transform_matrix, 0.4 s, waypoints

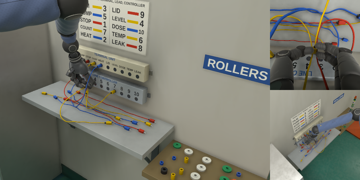R 916 -42 90, 34 7 -94, -18 98 1, 4, tips 0 -15 159, 15 9 161, -15 13 161. Base. Camera 162 -1105 697, 66 61 -43, 70 -72 5
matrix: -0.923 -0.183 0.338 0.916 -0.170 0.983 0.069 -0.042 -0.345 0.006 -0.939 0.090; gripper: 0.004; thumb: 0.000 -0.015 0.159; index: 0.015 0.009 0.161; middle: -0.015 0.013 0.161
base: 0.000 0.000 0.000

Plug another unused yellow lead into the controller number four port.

matrix: -0.923 -0.186 0.338 0.924 -0.172 0.983 0.071 -0.054 -0.345 0.008 -0.938 0.090; gripper: 0.000; thumb: 0.000 -0.005 0.153; index: 0.015 0.000 0.156; middle: -0.015 0.004 0.156
base: 0.000 0.000 -0.001
